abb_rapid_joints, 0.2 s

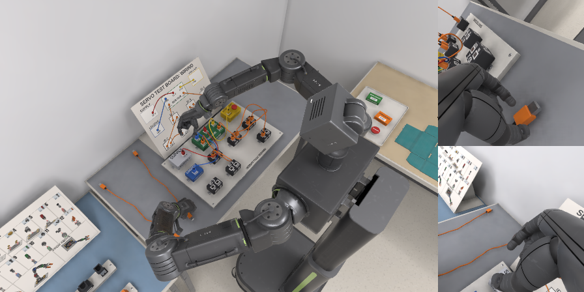R joints 94 21 -99 89 83 -40 53, 553 84 1072, -20 37 -91, 88 48 0, 21, tips 12 16 105, 13 63 105, 5 36 62, -8 34 56, -18 33 50. L joints 73 60 -119 92 131 -35 -101, 412 254 806, 9 -1 -100, 11 99 0, 16, tips 13 -19 105, 13 -60 106, 5 -36 62, -8 -34 56, -18 -33 50. Torso joints 789. Base. Camera -25 522 2067, 38 -40 -84, -75 -67 -2
T_ROB_R: MoveAbsJ [94.1,21.2,-99.1,89.1,83.2,-39.6,52.9], vmax, fine, tool0;
T_ROB_R: g_MoveTo 21.2;
T_ROB_R: Set_thumb [12.2,15.9,104.7];
T_ROB_R: Set_index [12.8,63.0,105.3];
T_ROB_R: Set_middle [5.1,36.4,61.9];
T_ROB_R: Set_ring [-8.4,33.7,55.5];
T_ROB_R: Set_little [-17.8,32.7,50.2];
T_ROB_L: MoveAbsJ [73.3,59.7,-118.5,92.0,131.3,-34.8,-101.2], vmax, fine, tool0;
T_ROB_L: g_MoveTo 16.4;
T_ROB_L: Set_thumb [12.7,-19.1,104.8];
T_ROB_L: Set_index [12.5,-59.6,105.6];
T_ROB_L: Set_middle [5.4,-36.4,62.5];
T_ROB_L: Set_ring [-8.4,-33.8,55.5];
T_ROB_L: Set_little [-17.6,-32.7,49.6];
Set_torso [788.6];
Set_base [0.0,0.0,0.0];

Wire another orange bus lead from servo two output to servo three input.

T_ROB_R: g_MoveTo 21.3;
T_ROB_R: Set_thumb [12.4,15.8,104.7];
T_ROB_R: Set_middle [5.1,36.4,62.0];
T_ROB_R: Set_ring [-8.5,34.3,54.7];
T_ROB_R: Set_little [-17.3,32.8,49.6];
T_ROB_L: MoveAbsJ [71.2,58.8,-117.7,90.4,131.8,-34.0,-102.5], vmax, fine, tool0;
T_ROB_L: g_MoveTo 16.5;
T_ROB_L: Set_thumb [12.5,-19.5,104.6];
T_ROB_L: Set_index [12.3,-59.7,105.7];
T_ROB_L: Set_middle [5.5,-36.4,62.1];
T_ROB_L: Set_ring [-8.6,-33.9,55.7];
T_ROB_L: Set_little [-17.3,-32.7,49.5];
Set_base [0.1,-0.1,0.0];
